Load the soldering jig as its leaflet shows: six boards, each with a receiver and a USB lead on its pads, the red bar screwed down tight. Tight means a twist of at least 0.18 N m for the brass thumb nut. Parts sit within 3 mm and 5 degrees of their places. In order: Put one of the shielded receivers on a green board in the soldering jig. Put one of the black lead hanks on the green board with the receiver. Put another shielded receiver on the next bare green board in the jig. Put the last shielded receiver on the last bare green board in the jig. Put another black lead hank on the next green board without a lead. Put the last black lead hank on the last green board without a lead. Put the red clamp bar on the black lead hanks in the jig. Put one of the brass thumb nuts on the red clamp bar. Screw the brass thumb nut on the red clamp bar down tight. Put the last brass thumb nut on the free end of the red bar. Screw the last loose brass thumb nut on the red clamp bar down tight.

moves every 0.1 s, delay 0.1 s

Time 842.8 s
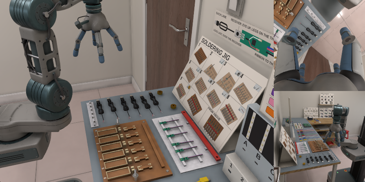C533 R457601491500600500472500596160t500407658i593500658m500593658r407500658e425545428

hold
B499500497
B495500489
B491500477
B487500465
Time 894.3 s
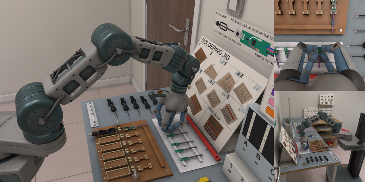C533 R526656435479597493546516587017t500481657i519500658m500517658r483500658e481562410

Rm500497500r503500500
hold
Rm500497500r503500500
Rm500497500r503500500
hold
Rm500497500r503500500
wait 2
R500495500
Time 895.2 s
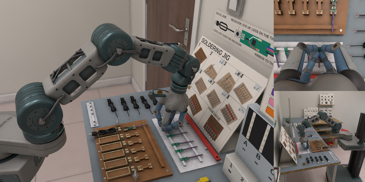C533 R526656435479597493546516587012t500481657i519500658m500512658r488500658e481562410

R498489499m500498499r502500499
R490483497
R480482494500500501500
R466487489
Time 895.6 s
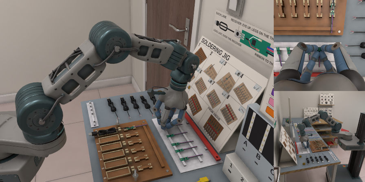C533 R524652435479598493546516587012t500481657i519500658m500512658r488500658e479559409

R456495487
R452498485500500501500
R454500486
R461502488500500502500
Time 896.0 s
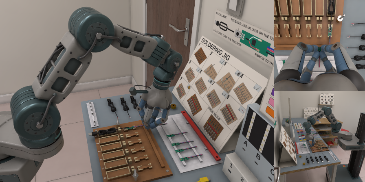C533 R507649430479597493546516587012t500481657i519500658m500512658r489500658e468548402

R470504491e486493488
R482506494
R491507496
R497505499
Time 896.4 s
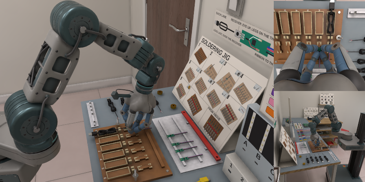C533 R494651426478597494546516587012t500481657i519500658m500512658r489500658e461544397

hold
R500500500
hold
R500501500
R500503500
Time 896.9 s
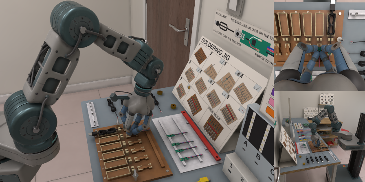C533 R493652426477597493546517587012t500481657i519500658m500512658r489500658e461544397

R500505500
R500505500
R500504500
hold
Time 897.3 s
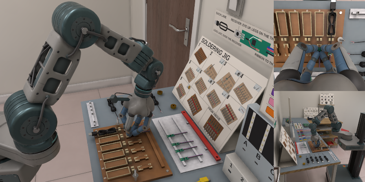C533 R493654426477597493546517587012t500481657i519500658m500512658r489500658e462545398

R500501500
hold
hold
Rm500508499r492500499
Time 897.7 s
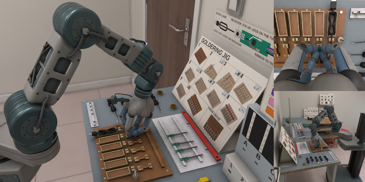C533 R493654426477597493546517587012t500481657i519500658m500512658r489500658e462545398

hold
hold
Rm500505501r495500501
Rr495500501
